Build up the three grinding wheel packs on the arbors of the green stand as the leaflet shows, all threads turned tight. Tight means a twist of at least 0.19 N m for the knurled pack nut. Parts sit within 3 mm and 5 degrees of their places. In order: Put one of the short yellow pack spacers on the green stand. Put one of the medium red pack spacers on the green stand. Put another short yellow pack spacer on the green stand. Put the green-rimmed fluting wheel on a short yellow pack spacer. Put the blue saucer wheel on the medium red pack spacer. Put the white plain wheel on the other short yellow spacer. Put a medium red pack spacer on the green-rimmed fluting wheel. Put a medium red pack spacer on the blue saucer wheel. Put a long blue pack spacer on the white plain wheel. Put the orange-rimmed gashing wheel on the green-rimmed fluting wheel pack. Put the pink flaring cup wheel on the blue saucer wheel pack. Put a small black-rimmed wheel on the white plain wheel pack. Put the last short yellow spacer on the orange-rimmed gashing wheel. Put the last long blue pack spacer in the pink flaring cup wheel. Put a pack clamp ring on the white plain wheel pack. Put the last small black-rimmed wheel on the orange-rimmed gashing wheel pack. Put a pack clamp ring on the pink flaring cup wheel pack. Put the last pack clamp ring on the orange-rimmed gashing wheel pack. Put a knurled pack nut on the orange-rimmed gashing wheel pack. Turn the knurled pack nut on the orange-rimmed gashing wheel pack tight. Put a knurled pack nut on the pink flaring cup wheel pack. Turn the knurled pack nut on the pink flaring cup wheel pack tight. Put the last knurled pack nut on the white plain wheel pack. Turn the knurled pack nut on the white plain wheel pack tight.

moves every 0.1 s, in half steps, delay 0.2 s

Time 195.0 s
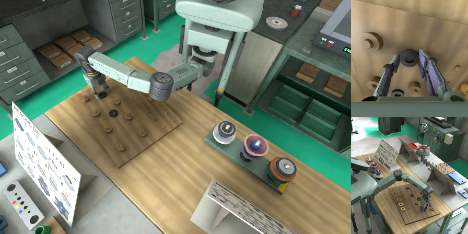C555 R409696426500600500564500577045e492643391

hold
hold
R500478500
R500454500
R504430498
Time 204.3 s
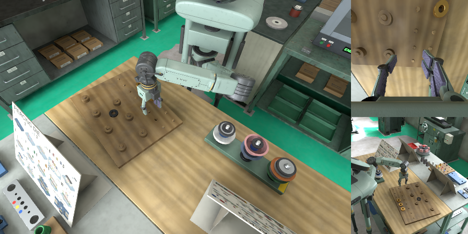C555 R478672386501600500573499569062e569629381

R391528521500504502500
R391528519
R393526519498504502500
R397526520
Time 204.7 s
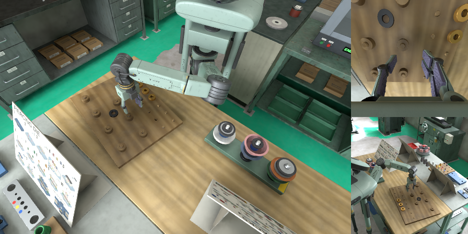C555 R455678391501600501574499567062e546630377

R409524517500504502500
R430518512
R455510507
R477506503
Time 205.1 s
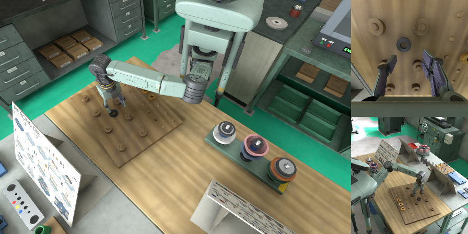C555 R435683395501600501576499565062e524632379

R490502499
hold
hold
R500500500
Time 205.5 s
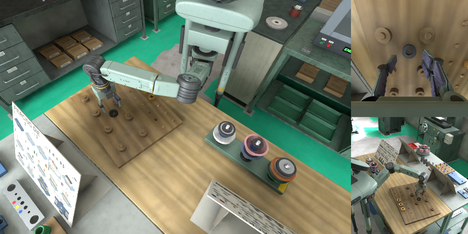C555 R430684396501600500576499565062e518633380

hold
R500508500
R500522500
R500536500
R500546500
R500546500
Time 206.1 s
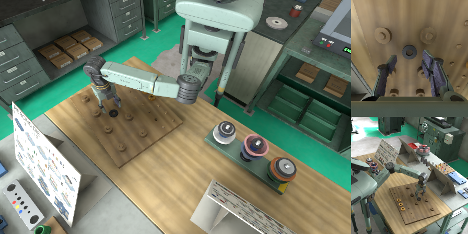C555 R430686396500600500576500565062e518634380

R500534500
R500522500
hold
R500502500
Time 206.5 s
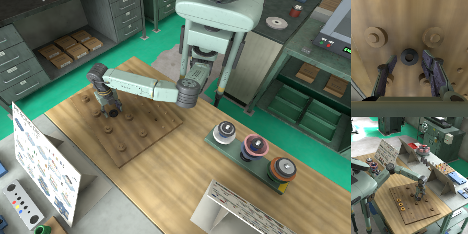C555 R430695396500600500576500565062e518638378

R500500500500500502470
hold
hold
hold
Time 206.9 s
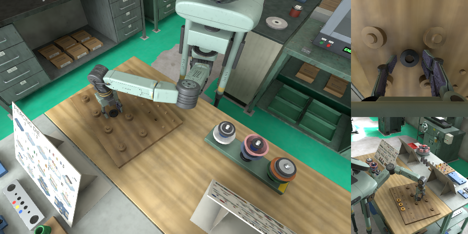C555 R430696395500600500576500565061e519639378

hold
hold
hold
hold
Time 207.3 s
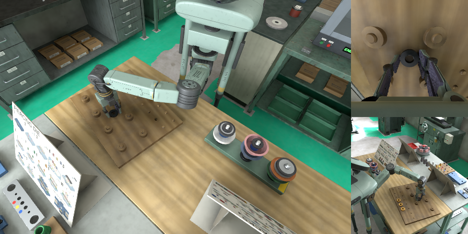C555 R430696395500600500576500565045e519639378

hold
hold
R500476500
R502452500
R506428499
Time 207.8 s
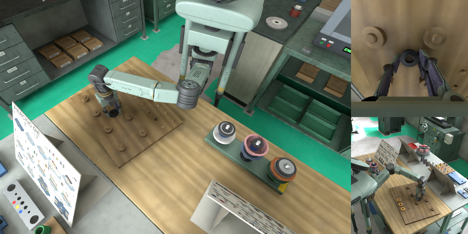C555 R430696395500600500576500565045e519639378

R517418496
R545428491500498498500
R576446485
R597464479500496500500e587504480
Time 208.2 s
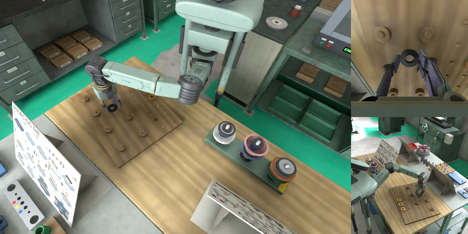C555 R431683395499600500576500565045e520633380

R607474479e595518477
R610480477500496498500
R608480477
R607480479
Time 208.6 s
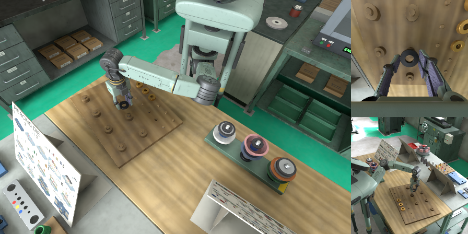C555 R451673391499600499575501566045e539632377

R607480479502498498500e603496516
R610480477502496498500e606496525
R611480479500496498500
R609480479
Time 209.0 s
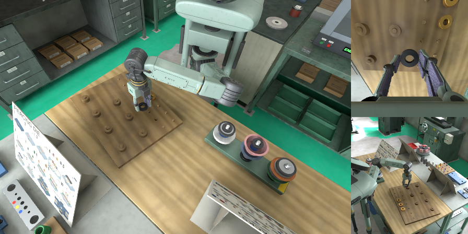C555 R474669386499600500574501568045e561632378

R610480477500498498500
R610480477502496498500e594508543
R609480479e595488564
R607480479500498498500e588484571
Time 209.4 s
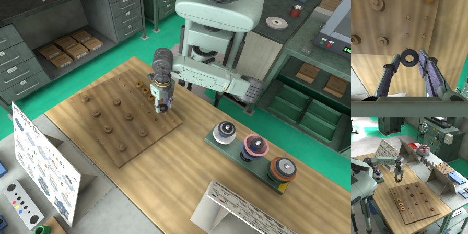C555 R497664382499600499572501569045e582634384

R607480479500496498500e580486576
R608480475e572490575
R604482470500498498500e562490574
R603484464e552492569
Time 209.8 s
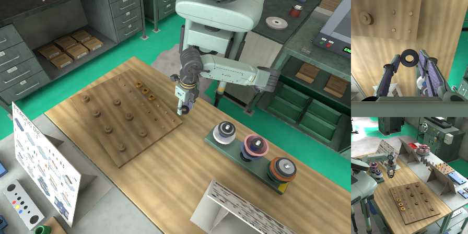C555 R521660377499600500570500571045e602632399

R603488460500496498500e543502558
R602492454e534494554
R599494447498496500500e525496543
R596496441e517502526
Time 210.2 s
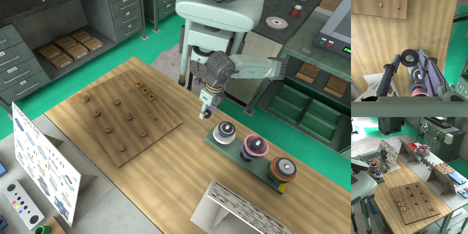C555 R543657369500600500569500572045e614632413

R592500436e508502515
R592500435500498498500e503504504
R590500436500496498500e500498502
R588500436498496498500e497496496
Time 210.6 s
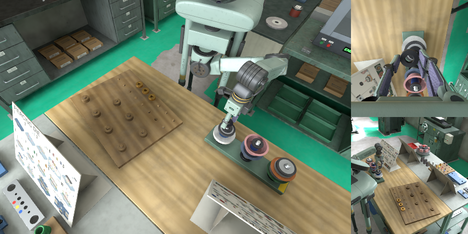C555 R564656357499600500568500573045e618632420

R590500434e493502487
R593502433498496500500e489506476
R593502433
R588502434498498498500
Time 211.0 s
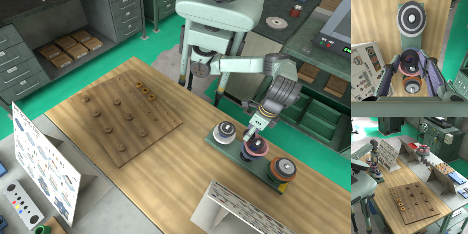C555 R584655343500600501566500575045e617632418

R588506436
R584516436498498498500
R578526437498496498500
R556526450
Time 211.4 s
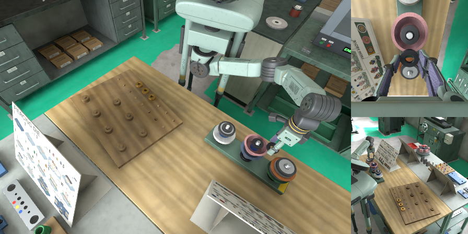C555 R604656329499600501565500576045e613633411

R536520466
R518510480
hold
hold
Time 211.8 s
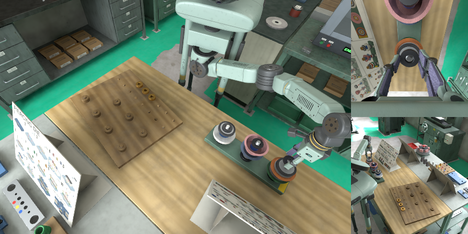C555 R618661319499600500564500577045e605635400

R498500500
R498502500
R498510498
R498518498
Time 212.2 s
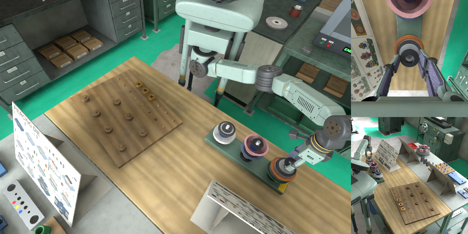C555 R618661318500600500564500577045e605635400

R500520500
R500520500
R500518500
R500516500
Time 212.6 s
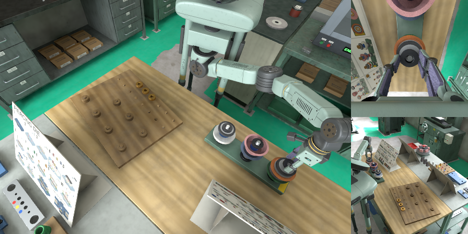C555 R618664318500600500564500577045e607637401

R500510500
hold
hold
hold
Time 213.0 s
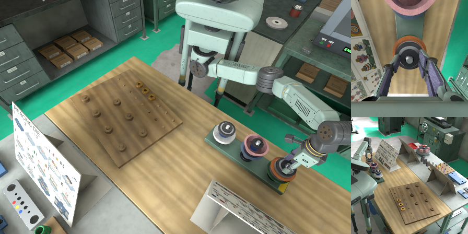C555 R618668318500600500564500577045e609638402

R498500500500500500513
hold
hold
hold
hold
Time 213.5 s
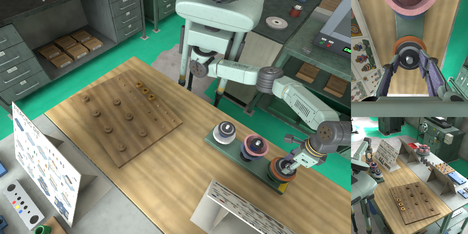C555 R617668318500600500564500577053e609638402

hold
R500488500
R500466500
R487450510
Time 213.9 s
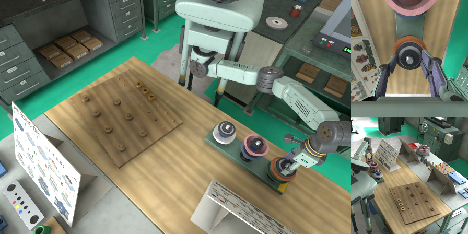C555 R617668318500600500564500577058e609638402

R465444526
R443456541
R425478555500498500500
R414496562500496500500
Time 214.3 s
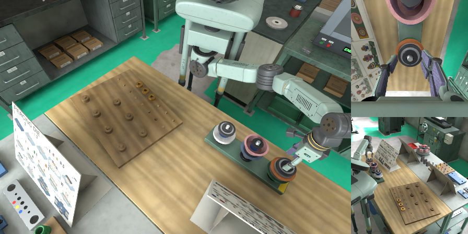C555 R614659320500600500564500577058e607634403

R412502566500494500500
R412502564502492502500
R410500564502490502500
R410500564502492502500
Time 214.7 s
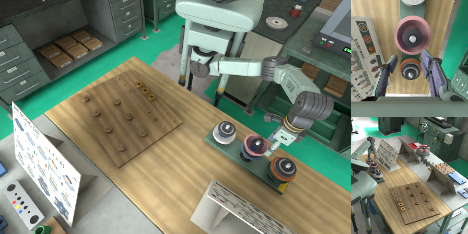C555 R594656335501600499561500579058e616632416

R412500564504492502500e509502513
R410500566504492502500
R410502564502492502500
R410502564502492502500e498500498
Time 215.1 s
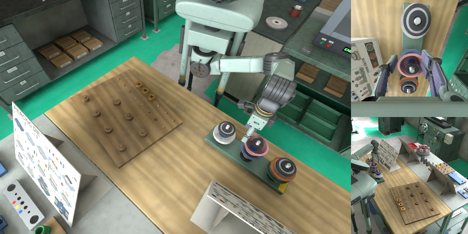C555 R577656347501600499556500583058e618631419

R408502565502492502500e496508485
R410504564502492502500e492500483
R412508564502490502500e488498480
R412514564502490502500e485494478
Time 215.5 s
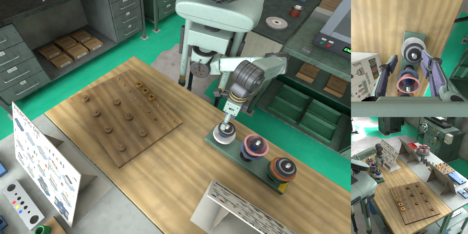C555 R558656361501600499551500586058e617631419

R410520564502492502500e479496471
R414522562502492502500e477492471
R414528566502492502500e472494464
R416530562502492502500e468488466
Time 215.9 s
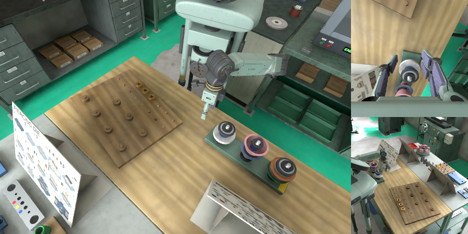C555 R539659375501600499545500589058e614629415

R416534562502492502500e462482467
R416536562502492502500e454496450
R416536562502492502500e444510433
R416536562502492502500e430512427
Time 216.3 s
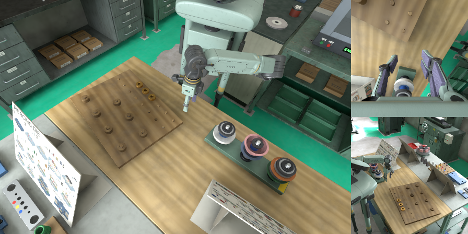C555 R521665389501600499540500592058e606626408

R416534562500492502500e418518424
R414536564500492502500e403524420
R416536562502492502500e394524427
R418536565502492502500e389518438
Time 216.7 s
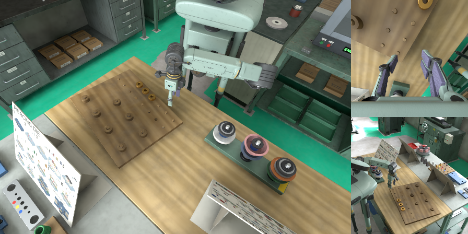C555 R503673403501600499534501594058e591627393

R418534563502492502500e383520448
R429530554500492502500e399510466
R447522538500494502500e424506481
R467512524e449514486
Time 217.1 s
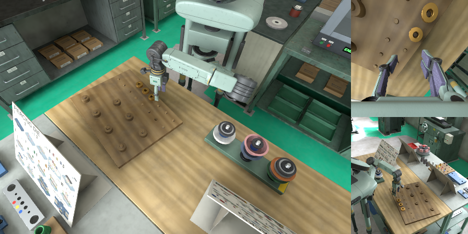C555 R486681416501600500528500596058e567631380

R482506512e469524486
R491504505e485520490
hold
hold
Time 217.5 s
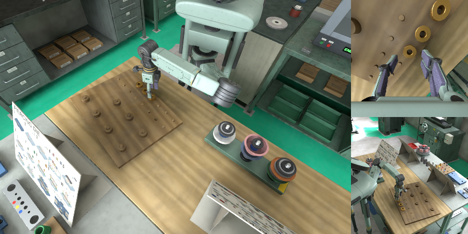C555 R478684422500600499526501597058e555634376

hold
R498514500
R498528502
R498538502502498500500
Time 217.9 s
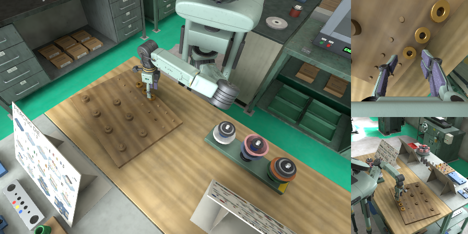C555 R477684422500600499526501597058e554635376

R498542500
R498538500500500500500
R500528500
R500514500
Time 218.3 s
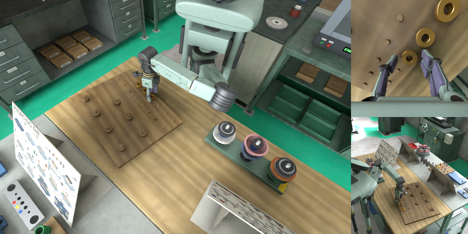C555 R477693423500600500525500597058e554637375

hold
hold
R500500500500500500468
hold
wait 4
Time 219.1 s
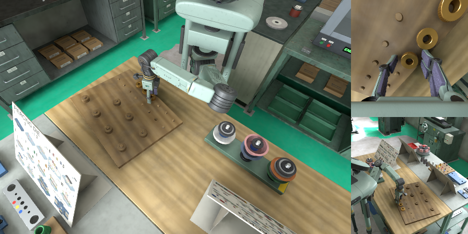C555 R477696423500600500525500597058e553639374

hold
hold
hold
hold
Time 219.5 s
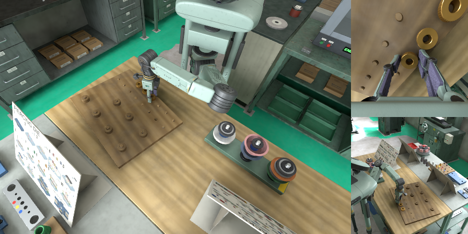C555 R477696423500600500525500597040e553639374

hold
hold
hold
hold
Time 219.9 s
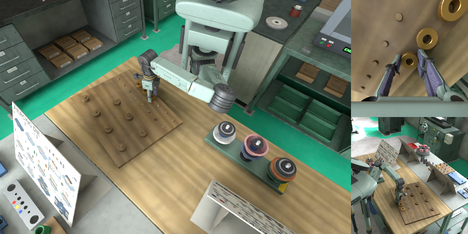C555 R477696423500600500525500597039e553639374

R500478500
R500454500
R504430498500492500500
R511420491500484500500
R531426476500474500500
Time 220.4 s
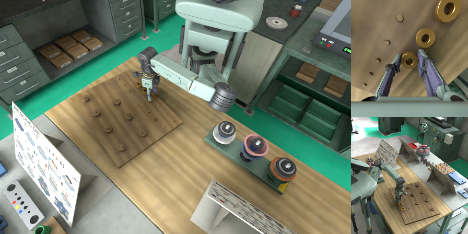C555 R477689423500600500524500597039e554635376

R556440456500468498500
R573456444500464498500
R580468439500464500500
R584472436500462500500
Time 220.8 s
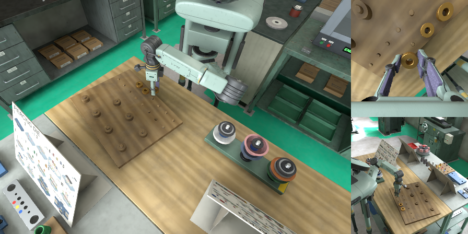C555 R484675417500600500507500600039e564631379

R586472436500462498500e594520535
R584474438500464498500e584514542
R584474436498464498500e589490565
R582472437498464498500e580484570
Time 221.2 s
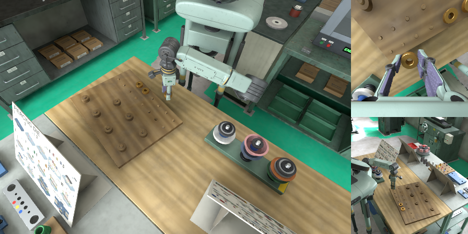C555 R501669404499600501480499598039e586635386

R584470436498462498500e569490565
R584474436500464498500e560480572
R584474434500464498500e552478571
R584476436498464500500
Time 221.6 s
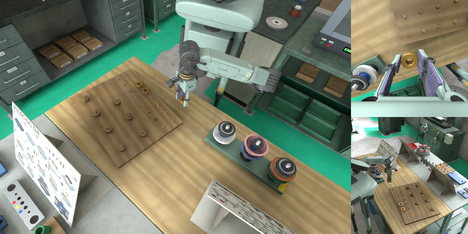C555 R519662390499600500454500589039e604634399

R584480436498462498500
R584484438500464498500e525492543
R586486438498464498500e521488543
R590488434498462500500e518496532
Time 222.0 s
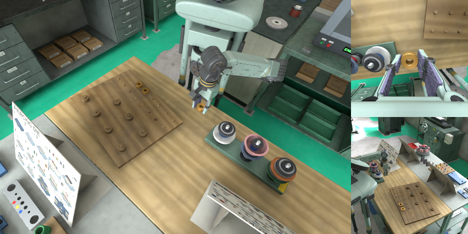C555 R538657376500600500431499573039e613632411

R588494434498462500500e514502522
R588498434500464498500
R586500438498464498500
R588500438498464498500
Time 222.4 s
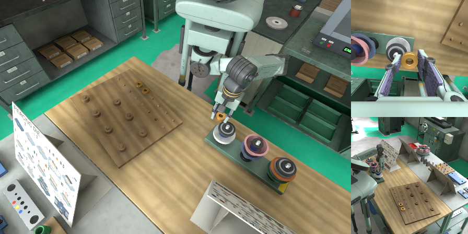C555 R557655362499600500414499551039e617631419

R590500436498464498500
R588500436498464500500
R586502436498464500500
R588502436498464498500
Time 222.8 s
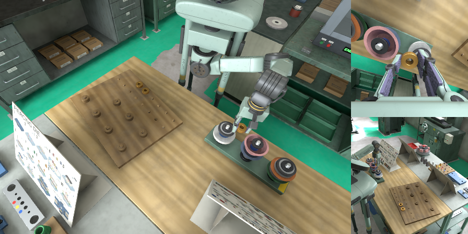C555 R576655349500600501403499526039e618631419

R588502436498464498500
R586502436498464498500
R584506436498464498500e469490458
R580516437498470496500
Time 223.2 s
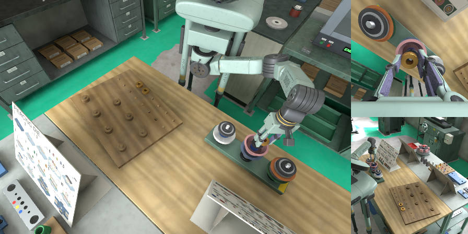C555 R596655335499600500400499499039e615631415

R572524440498480496500
R556526450498490498500
R536520466
R516510484
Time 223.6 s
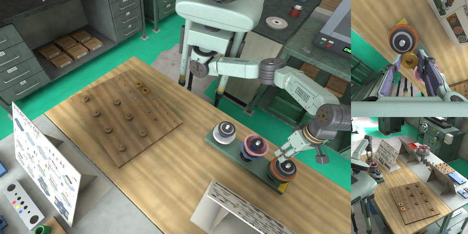C555 R613658322499600500403499477039e608631405

R503504494
hold
R498500498
hold
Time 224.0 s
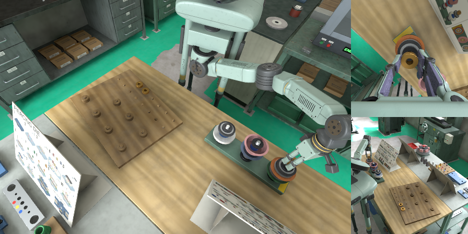C555 R618660318500600500403500476039e605633401

hold
R500506498
R500514498
R500516498
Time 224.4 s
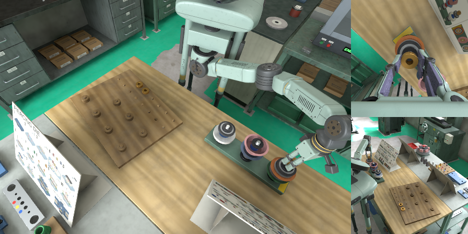C555 R618660318500600500403500476039e605633401

R500510498
R500504500
hold
hold
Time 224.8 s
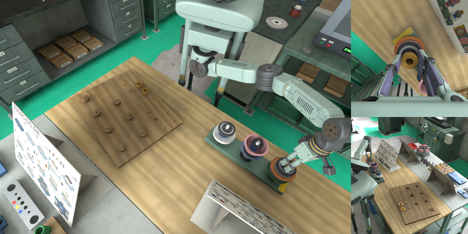C555 R618663317500600500403500476039e605634401

R500502500500542500500
R498502500500584500500
R498502500500602500500
R498502500500604500500
R498502500500604500500
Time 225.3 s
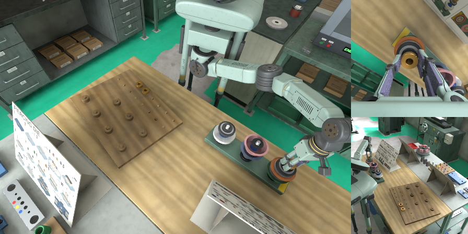C555 R618663317500600500400500506039e606635401

R498502500500604500500
R498502500500602500500
R498502500500604500500
R500502500500602500500
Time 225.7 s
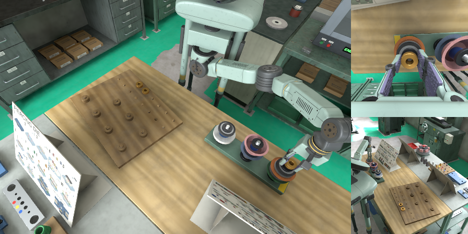C555 R617663317500600500432500574039e606635401

R500502500500602500500
R500502500500600500500
R500502500500604500500
R500502500500604500500
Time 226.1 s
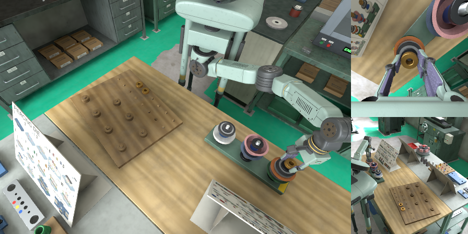C555 R617663318500600500502500600039e606636401

R500502500500602500500
R500502500500604500500
R500502498500596500500
R498502498500558500500
